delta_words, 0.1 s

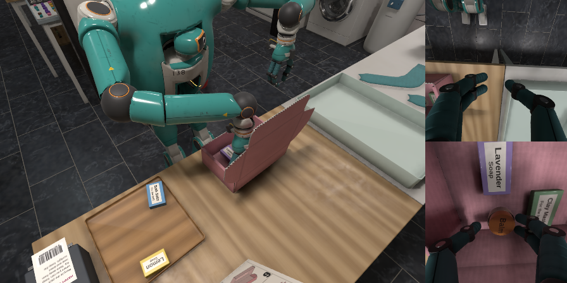R 97 642 456, 11 99 -11, 78 -2 62, 58, tips 0 -35 145, 12 41 147, -12 39 147. L 247 545 789, 4 100 -5, 81 0 58, 29, tips 0 24 146, 12 -23 147, -12 -23 147. Base. Camera 1480, -1 75 66, 100 2 0

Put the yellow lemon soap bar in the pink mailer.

R up 2 close 2t500498500i500495500m500496501 L right 0 close 1t500500500i500500500m500500500 B500500500
